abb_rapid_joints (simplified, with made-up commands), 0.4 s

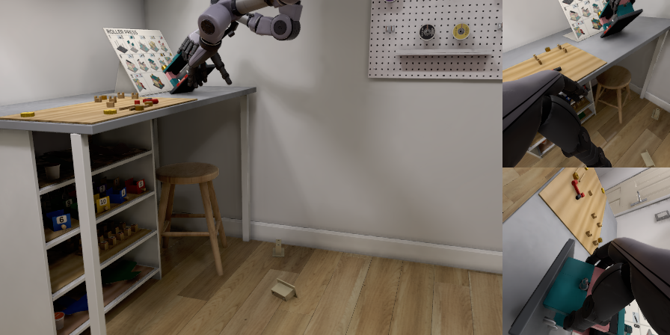R joints 8 1 105 33 -84 -88, 512 -195 938, 45 -9 -89, 11 99 -4, 65, tips 17 0 125, 24 86 125, 5 74 125, -13 76 121, -38 96 106. L joints -55 14 135 38 -46 -8, 158 199 890, -11 -40 -91, -98 21 3, 96, tips 15 12 123, 26 -105 124, 5 -106 125, -16 -106 122, -40 -102 103. Torso joints 655. Base. Camera -693 1508 998, 47 -85 -24, -88 -48 -1
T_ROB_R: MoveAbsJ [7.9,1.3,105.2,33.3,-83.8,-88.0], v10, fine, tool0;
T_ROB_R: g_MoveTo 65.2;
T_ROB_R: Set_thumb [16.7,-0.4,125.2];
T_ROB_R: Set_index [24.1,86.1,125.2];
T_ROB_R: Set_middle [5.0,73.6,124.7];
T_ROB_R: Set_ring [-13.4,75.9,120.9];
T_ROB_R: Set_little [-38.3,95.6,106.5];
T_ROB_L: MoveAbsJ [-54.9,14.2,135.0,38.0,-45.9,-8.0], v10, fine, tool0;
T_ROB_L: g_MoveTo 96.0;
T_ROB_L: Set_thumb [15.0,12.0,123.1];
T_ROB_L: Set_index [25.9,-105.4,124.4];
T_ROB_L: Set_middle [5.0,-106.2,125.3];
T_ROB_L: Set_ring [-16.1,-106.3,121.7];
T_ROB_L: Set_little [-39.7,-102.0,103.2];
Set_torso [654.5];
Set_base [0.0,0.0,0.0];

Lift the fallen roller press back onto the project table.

T_ROB_R: MoveAbsJ [8.1,1.2,105.6,33.6,-84.4,-87.5], v20, fine, tool0;
T_ROB_R: g_MoveTo 50.4;
T_ROB_R: Set_thumb [15.7,42.6,121.2];
T_ROB_R: Set_index [21.9,62.9,122.1];
T_ROB_R: Set_middle [5.0,63.6,121.7];
T_ROB_R: Set_ring [-13.5,71.2,120.4];
T_ROB_R: Set_little [-38.4,94.1,107.3];
T_ROB_L: MoveAbsJ [-54.7,14.1,134.9,38.0,-46.1,-8.1], v10, fine, tool0;
Set_base [0.1,0.0,0.0];
